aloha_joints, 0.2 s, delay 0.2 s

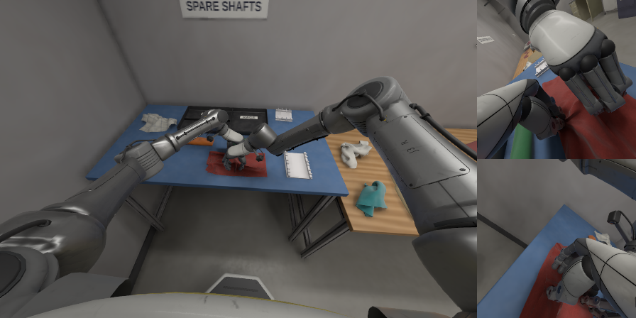R joints 91 26 -127 80 9 17 78, 613 68 27, 0 3 -100, 3 100 3, 36, tips 14 25 134, 25 77 135, 6 77 136, -11 77 131. L joints 57 27 -49 65 90 -67 -56, 716 67 17, 0 -4 -100, 0 100 -4, 0, tips 17 -40 133, 25 -52 135, 6 -49 134, -11 -51 131. Torso joints 834. Base. Head 5 48. Camera 136 7 630, 66 6 -75, 9 -100 0
[0.999, 0.473, -0.862, 1.143, 1.578, -1.169, -0.983, 0.00, 0.017, -0.040, 0.133, 0.025, -0.052, 0.135, 0.006, -0.049, 0.134, -0.011, -0.051, 0.131, 1.589, 0.456, -2.214, 1.392, 0.157, 0.300, 1.368, 0.35, 0.014, 0.025, 0.134, 0.025, 0.077, 0.135, 0.006, 0.077, 0.136, -0.011, 0.077, 0.131, 0.834, 0.000, 0.000, 0.000, 0.087, 0.838]

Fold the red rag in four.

[0.999, 0.470, -0.862, 1.137, 1.579, -1.169, -0.987, 0.00, 0.022, -0.077, 0.114, 0.019, -0.030, 0.123, 0.005, -0.040, 0.128, -0.011, -0.051, 0.131, 1.591, 0.488, -2.195, 1.494, 0.164, 0.164, 1.417, 0.35, 0.014, 0.024, 0.135, 0.025, 0.077, 0.135, 0.006, 0.077, 0.135, -0.011, 0.077, 0.131, 0.833, 0.000, 0.000, 0.000, 0.087, 0.838]
